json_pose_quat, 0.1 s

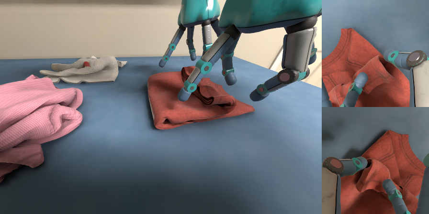R 480 -38 78, 7 -20 -98, -94 -33 0, 34, tips 0 -24 123, 90 0 114, 0 24 123, -96 0 109. L 333 -90 75, 7 -20 -98, -94 -33 0, 35, tips 0 24 124, 96 0 108, 0 -24 123, -96 0 108. Base. Head 9 37. Camera 164 13 148, 79 12 -61, 15 -99 0
{"right": {"position": [0.480, -0.038, 0.078], "rotation": [0.061, 0.811, -0.575, 0.089], "gripper": 0.034, "thumb": [0.000, -0.024, 0.123], "index": [0.090, 0.000, 0.114], "middle": [0.000, 0.024, 0.123], "ring": [-0.096, 0.000, 0.109]}, "left": {"position": [0.333, -0.090, 0.075], "rotation": [0.063, 0.811, -0.575, 0.087], "gripper": 0.035, "thumb": [0.000, 0.024, 0.124], "index": [0.096, 0.000, 0.108], "middle": [0.000, -0.024, 0.123], "ring": [-0.096, 0.000, 0.108]}, "base": [0.000, 0.000, 0.000], "head": [0.149, 0.650]}

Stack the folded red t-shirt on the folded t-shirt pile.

{"right": {"position": [0.481, -0.043, 0.081], "rotation": [0.081, 0.807, -0.572, 0.119], "index": [0.094, 0.000, 0.111], "middle": [0.000, 0.023, 0.123], "ring": [-0.096, 0.000, 0.108]}, "left": {"position": [0.336, -0.095, 0.078], "rotation": [0.085, 0.808, -0.572, 0.114]}}
